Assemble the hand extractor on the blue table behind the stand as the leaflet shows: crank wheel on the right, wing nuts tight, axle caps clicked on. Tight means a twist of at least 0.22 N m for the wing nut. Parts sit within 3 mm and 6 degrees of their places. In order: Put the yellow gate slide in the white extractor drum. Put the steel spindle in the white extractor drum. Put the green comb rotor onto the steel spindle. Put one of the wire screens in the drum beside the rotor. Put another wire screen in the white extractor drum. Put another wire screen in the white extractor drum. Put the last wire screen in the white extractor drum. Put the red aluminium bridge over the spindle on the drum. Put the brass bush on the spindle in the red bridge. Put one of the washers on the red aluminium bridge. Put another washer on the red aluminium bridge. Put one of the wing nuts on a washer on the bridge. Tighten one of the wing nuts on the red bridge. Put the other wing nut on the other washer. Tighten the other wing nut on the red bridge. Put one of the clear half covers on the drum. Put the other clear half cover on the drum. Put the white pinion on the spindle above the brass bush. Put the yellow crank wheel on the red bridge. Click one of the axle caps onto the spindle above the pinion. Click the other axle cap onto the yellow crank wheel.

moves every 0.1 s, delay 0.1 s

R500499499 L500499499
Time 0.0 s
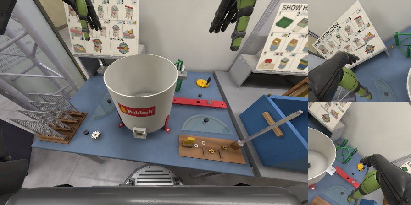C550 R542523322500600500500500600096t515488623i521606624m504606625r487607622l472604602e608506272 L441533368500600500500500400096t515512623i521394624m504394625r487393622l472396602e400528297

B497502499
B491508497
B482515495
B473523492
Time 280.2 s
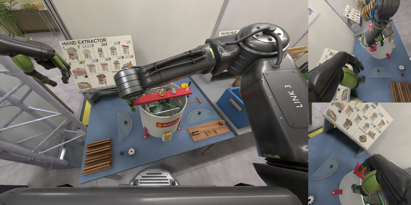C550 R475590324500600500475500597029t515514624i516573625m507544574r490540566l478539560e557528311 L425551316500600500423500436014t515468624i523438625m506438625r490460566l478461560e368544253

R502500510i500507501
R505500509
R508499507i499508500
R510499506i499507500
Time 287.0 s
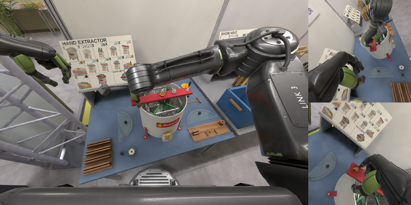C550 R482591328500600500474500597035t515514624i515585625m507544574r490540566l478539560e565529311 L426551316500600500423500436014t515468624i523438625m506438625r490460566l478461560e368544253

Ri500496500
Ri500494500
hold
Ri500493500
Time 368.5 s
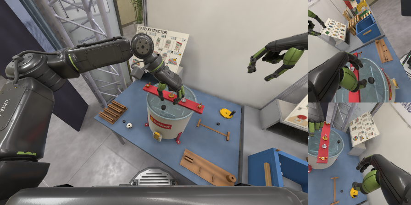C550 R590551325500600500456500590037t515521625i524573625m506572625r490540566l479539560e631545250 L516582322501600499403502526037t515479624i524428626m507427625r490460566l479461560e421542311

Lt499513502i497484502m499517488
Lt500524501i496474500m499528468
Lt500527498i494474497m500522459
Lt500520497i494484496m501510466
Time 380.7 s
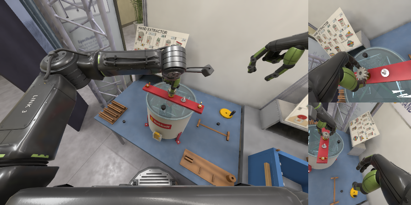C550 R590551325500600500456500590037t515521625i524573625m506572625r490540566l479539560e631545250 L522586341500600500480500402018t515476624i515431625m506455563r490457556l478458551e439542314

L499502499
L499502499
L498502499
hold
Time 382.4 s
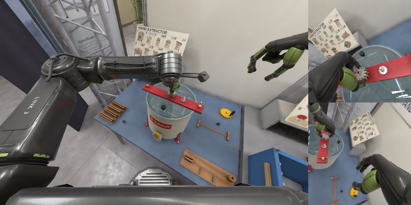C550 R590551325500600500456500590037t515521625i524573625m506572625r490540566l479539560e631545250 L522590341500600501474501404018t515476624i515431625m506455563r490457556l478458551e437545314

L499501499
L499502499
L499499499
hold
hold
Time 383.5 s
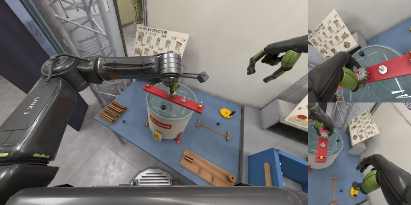C550 R594557327500600500459500591037t515521625i524573625m506572625r490540566l479539560e632547247 L522590341500600501472501404019t515477624i515430625m506455563r490457556l478458551e437545315

R524539513500505499500 L499498499t500504500i500496500
R525541514501505499500 L498491499t500508500i500491500m500501502r500501502l500501501
R525541513501506500500 L498482499t500509500i500491500m500501506r500501504l500502504
R525540512500506500500 L499472499t500505500i500495500m500502507l501503504
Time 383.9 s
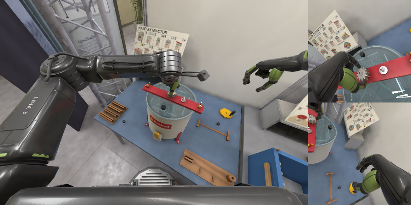C550 R603573333500600500465500594037t515521625i524573625m506572625r490540566l479539560e632549243 L522588341500600501472501404028t515483624i515423625m506456564r490458557l478459551e437544314

R525540513500506499500 L497467498m500501507r500501506l501501505
R525541514501506499500 L484474495m500500505r500500504
R525541514501506499500 L469484491m500499504r500500503l500500503
R524540513501505499500 L457487488r500500502e462495492
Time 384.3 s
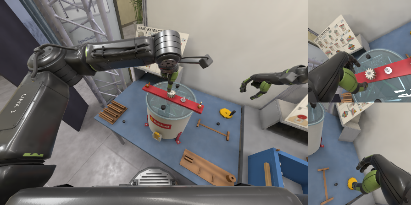C550 R617594340500600499475500597037t515521625i524573625m506572625r490540566l479539560e632552243 L515576339500600501472501404033t515486624i515420625m506457573r490459563l478461557e430538313

R524540513501505500500 L451487487r500500502l500500502e456494488
R525540513501506500500 L450486486r500500502e456496485
R525541514500506499500 L451486485r500501501l501500501e456498482
R525541514500506499500 L451486485r500501501e456498478
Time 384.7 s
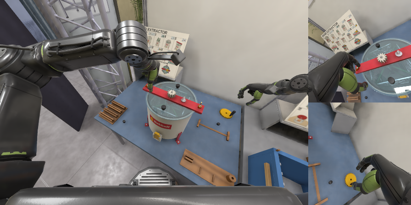C550 R627610346500600500483500598037t515521625i524573625m506572625r490540566l479539560e632553247 L497571334501600501472501404033t515486624i515420625m506456574r490459565l478461559e416537308

R525540514501506499500 L450486486
R525540514501506500500 L450486486
R524540514501506500500e491513530 L450486486
R523541514501506499500 L451486486
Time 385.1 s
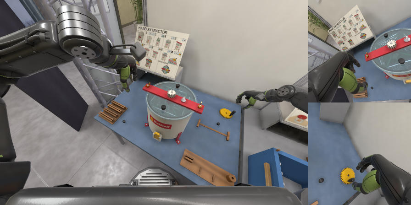C550 R640632353499600499493501600037t515521625i524573625m506572625r490540566l479539560e629559260 L472564328501600501472501404033t515486624i515420625m506456574r490460566l479461559e391537293

R521539513501505499500 L451486486
R513537507500504500500 L450486486
R504529503 L450487485
R500515501501501499500 L451487485499500500500e474506457
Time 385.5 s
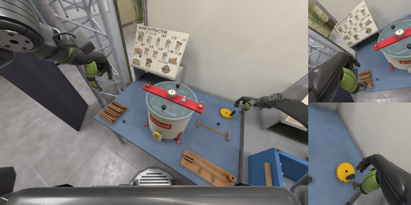C550 R647646357500600499499501600037t515521625i524573625m506572625r490540566l479539560e624567268 L453559323501600501472501404033t515486624i515420625m506456574r490460566l479461559e380539280

R499504500 L451486486e478506457
L450487486e483507458
L453489486e486508460
L466491490
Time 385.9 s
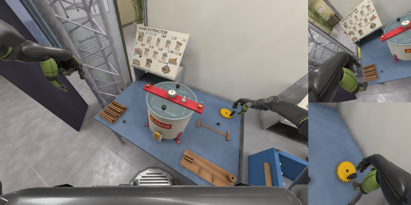C550 R647650358500600500499500600037t515521625i524573625m506572625r490540566l479539560e623570270 L432554317501600501472501404033t515486624i515420625m506456574r490460566l479461559e369543261

L480494495
L491496498499500501500
hold
hold
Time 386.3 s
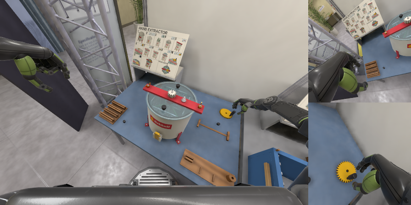C550 R647650358500600500499500600037t515521625i524573625m506572625r490540566l479539560e623570271 L424552316500600500472500404033t515486624i515420625m506456574r490460566l479461559e367545253

hold
hold
hold
R499509502t500506500i500495500m500495500
R498521505500501500500
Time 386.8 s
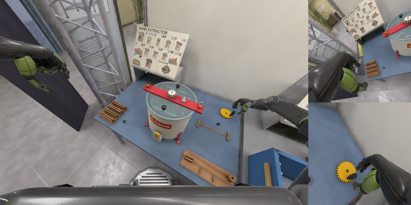C550 R647650358500600500499500600037t515521625i524573625m506572625r490540566l479539560e623570271 L424552316500600500472500404033t515486624i515420625m506456574r490460566l479461559e367545253

R497526504t500506500i500495500m500495500
R499523500t500505500i500495500m500495500
R500513498t500505500i500495500m500495500
Rt500505500i500495500m500494500
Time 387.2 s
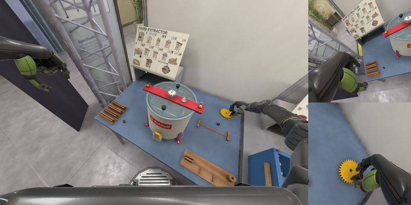C550 R647661359500600500500500600021t515529625i524565625m506565626r490540566l479539560e616579276 L424552316500600500472500404033t515486624i515420625m506456574r490460566l479461559e367545253

Rt500501500i500495500m500494500
Ri500495500m500494500
Ri500495500m500499500
Ri500494500m500501499
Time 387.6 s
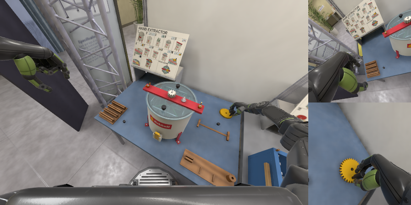C550 R647661359500600500500500600014t515530625i524560626m506559626r490540566l479539560e616579276 L424552316500600500472500404033t515486624i515420625m506456574r490460566l479461559e367545253

Ri500494499
Rt500506498i499498499m500496499
Rt501512497i499498498m500494498r500501498l500500498
Rt501513496i499497498m500494498r500500497l501500497
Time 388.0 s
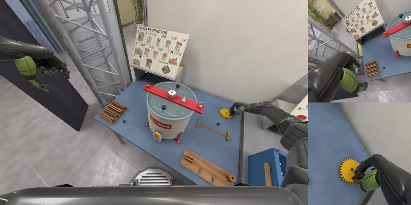C550 R647661359500600500500500600012t515530625i524556626m507558625r490540566l479539560e616579276 L424552316500600500472500404033t515486624i515420625m506456574r490460566l479461559e367545253

Rt501511497r500500497
Rr500500497l501501497
Rr500500497
Rr500500497l500500498
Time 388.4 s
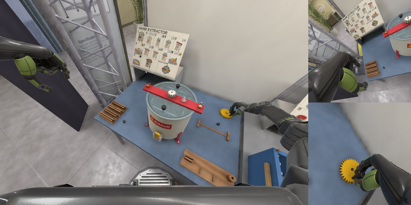C550 R647661359500600500500500600011t515532624i524557625m507558625r490540562l479540556e616579276 L424552316500600500472500404033t515486624i515420625m506456574r490460566l479461559e367545253

R499497499r500500497l500500498
R499487500500499500500
R500474500500498500500t501510498m499494498r500501497l500501498
R499460499500497500500
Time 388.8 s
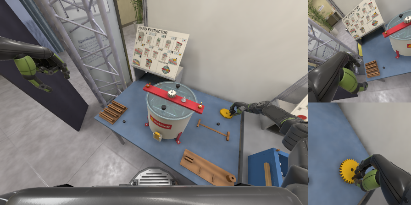C550 R647658359501600500499500600011t515532624i524557625m507558625r490540559l479540553e619576274 L424552316500600500472500404033t515486624i515420625m506456574r490460566l479461559e367545253

R498450498500495500500
R496446498500494501500t502511497i498494499m500493497r500501499l500501499
R493447498500494501500t502513496i498494498m500492496e512474487
R488448497500494500500r499501499l500501499e511475486
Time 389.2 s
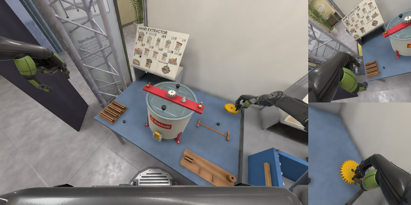C550 R646637359500600500492500600011t516532625i524557626m506558626r490541557l478541552e626563267 L424552316500600500472500404033t515486624i515420625m506456574r490460566l479461559e367545253

R484449495500494500500t501513496i499493497r499501499e509478482
R478451493500495501500
R473454492500494501500r500501499
R469458491500494501500
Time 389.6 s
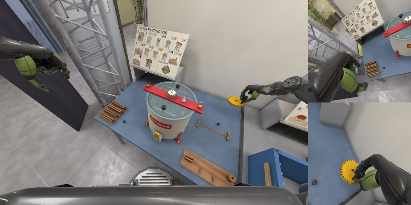C550 R639618357501600500484500599010t516532625i524557625m507558625r490542556l478542551e629556261 L424552316500600500472500404033t515486624i515420625m506456574r490460566l479461559e367545253

R465461490500494500500
R461465488500494500500
R458469487500494501500
R456474487499494501500
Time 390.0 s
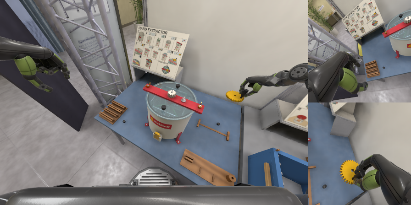C550 R622600352501600501474500596010t516532625i524556625m507558625r490543556l478542551e631552253 L424552316500600500472500404033t515486624i515420625m506456574r490460566l479461559e367545253

R454477486499494501500
R453478486500494501500
R453479486500494500500
R453479486500494500500
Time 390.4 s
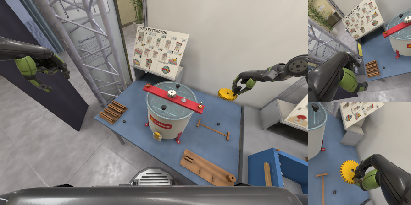C550 R602590346501600500465500594010t516532625i524556625m507558625r490543556l478542551e632551252 L424552316500600500472500404033t515486624i515420625m506456574r490460566l479461559e367545253

R453479486500494501500
R452479486500494501500e497493509
R452479485500494501500e496490512
R453479485500494501500
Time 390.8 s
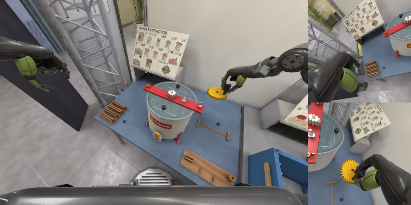C550 R581581340501600500457500590010t516532625i524556625m507558625r490543556l478542551e631548256 L424552316500600500472500404033t515486624i515420625m506456574r490460566l479461559e367545253

R453480485500494500500
R453479486500494500500
R453479486500494501500
R453481485500494501500
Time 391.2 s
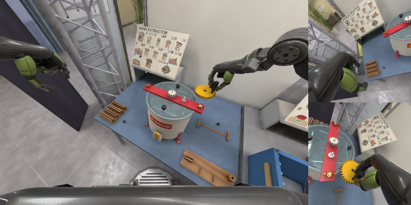C550 R560573333501600500449500586010t516532625i524556625m507558625r490543556l478542551e627544266 L424552316500600500472500404033t515486624i515420625m506456574r490460566l479461559e367545253

R455486485500494501500e486487525
R468501490500495501500e490491516
R485515494t500513496i498495498m499492496
R496513497500499500500
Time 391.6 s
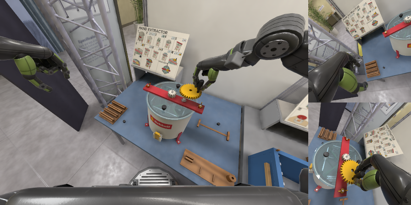C550 R545570329500600500442500582010t516532625i524556625m507558625r490543556l478542551e624540273 L424552316500600500472500404033t515486624i515420625m506456574r490460566l479461559e368545253

hold
R501499499
hold
hold
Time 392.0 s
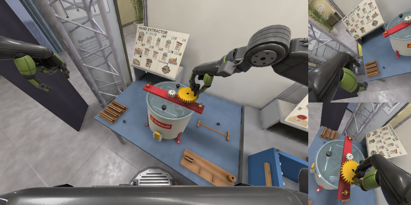C550 R543573328501600500442500581010t516532625i524557625m506558625r490543556l478542551e623541273 L424551316500600500472500404033t515486624i515420625m506456574r490460566l479461559e368545253

hold
R501499499
R502499499
Rt499512496i499494498
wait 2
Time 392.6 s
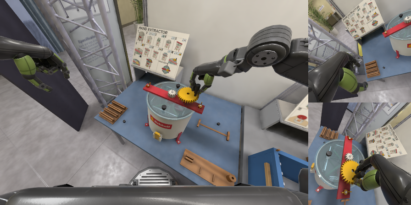C550 R544573328500600500442500581010t515532624i524557625m506558625r490543556l478542551e624541273 L424551316500600500472500404033t515486624i515420625m506456574r490460566l479461559e367545253

R500499499
R500499499500500501500
R500499499500499501500
R501499499500498501500
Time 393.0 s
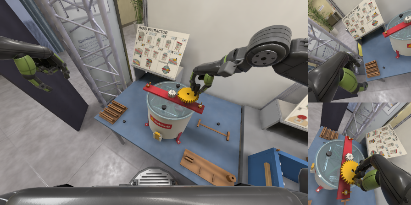C550 R544573328500600500442500581010t515532624i524557625m506558625r490543556l478542551e624542273 L424552316500600500472500404033t515486624i515420625m506456574r490460566l479461559e368545253

R500500499500498502500
R500500498501498502500
R500499498501498502500
R500499498500497502500
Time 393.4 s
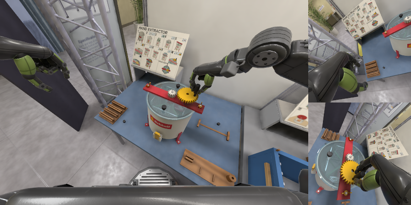C550 R543573328498600501439498579010t515532624i524557625m506558625r490543556l478542551e625543271 L424552316500600500472500404033t515486624i515420625m506456574r490460566l479461559e368545253

R500499499500497502500
R500499499501498502500
R500500498501498502500
R500500498500497502500
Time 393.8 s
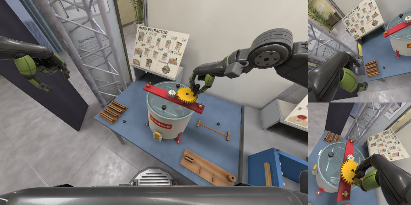C550 R543574328495600501436496577010t515532624i524557625m506558625r490543556l478542551e625544270 L424552316500600500472500404033t515486624i515420625m506456574r490460566l479461559e368545253

R500499498500498502500
R500499499500499502500
R500499499500499501500
Rm500491495
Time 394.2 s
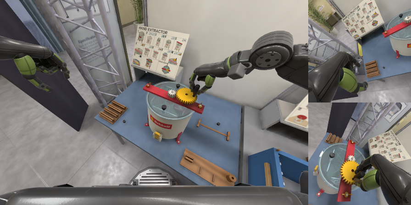C550 R543574328492600500434494575010t515532624i524557625m506558625r490543556l478542551e626544270 L424552316500600500472500404033t515486624i515420625m506456574r490460566l479461559e368545253

R500498499501499500500
hold
R500499498
hold
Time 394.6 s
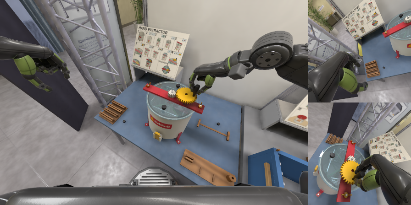C550 R543574328492600501433494574010t515532624i524556625m507557625r490543556l478542551e626544270 L424552316500600500472500404033t515486624i515420625m506456574r490460566l479461559e368545253

hold
hold
R500499499499501501500
hold
R500500499500502500500
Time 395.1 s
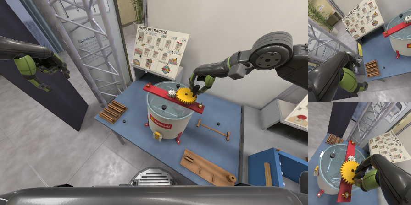C550 R543574328491600500434494575010t515532624i524556625m507557625r490543556l478542551e626544270 L424552316500600500472500404033t515486624i515420625m506456574r490460566l479461559e368545253

R500500499500502500500
R499500498499502501500
R499500498499502501500
hold
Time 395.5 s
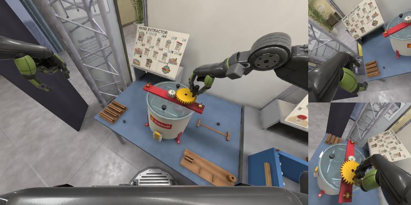C550 R542574328491600500436494577010t515532624i524556625m507557625r490543556l478542551e626544270 L424552316500600500472500404033t515486624i515420625m506456574r490460566l479461559e368545253

R500499499500501500500
R500500499
R500501499500501500500
R500501498
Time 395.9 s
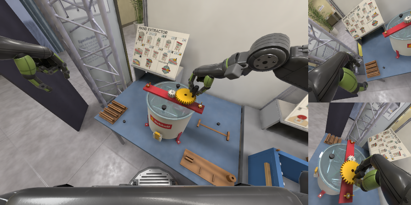C550 R542575328491600499438495578010t515532624i524556625m507557625r490543556l478542551e625545270 L424552316500600500472500404033t515486624i515420625m506456574r490460566l479461559e368545253

R500501498
R501502499
R501502499
R501502499
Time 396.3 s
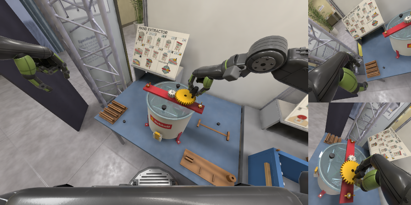C550 R542576328491600499438495578010t515532624i524556625m507557625r490543556l478542551e626545270 L424552316500600500472500404033t515486624i515420625m506456574r490460566l479461559e368545253

R500501499
R500501499
R500502498
R500502498
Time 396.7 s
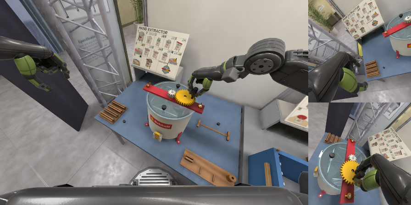C550 R542578328491600499438495578010t515532624i524556625m507557625r490543556l478542551e626545270 L424552316500600500472500404033t515486624i515420625m506456574r490460566l479461559e368545253

R500501499
R500502499
R500503499
R500503499
